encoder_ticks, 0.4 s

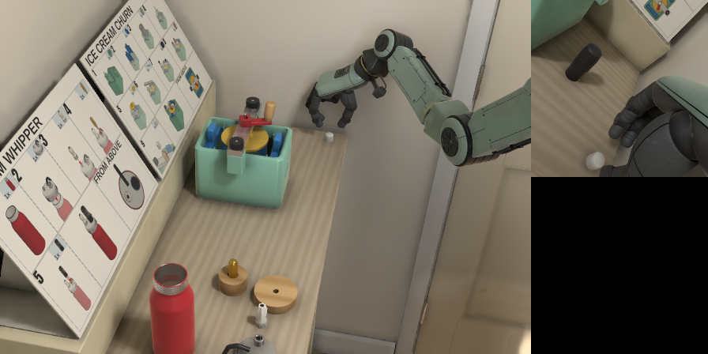R joints 47 36 65 28 -74 -61, 619 -445 61, 3 -15 -99, 99 17 1, 35, tips 20 29 148, 30 83 150, 8 83 150, -13 48 79. Torso joints 717. Camera 185 1074 1068, 29 -74 -60, -92 -40 4
2588,2457,2783,2361,1209,1350,35,20,29,148,30,83,150,8,83,150,-13,48,79,717

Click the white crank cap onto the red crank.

2589,2457,2776,2363,1213,1341,34,20,29,148,30,83,150,8,83,150,-13,49,79,717
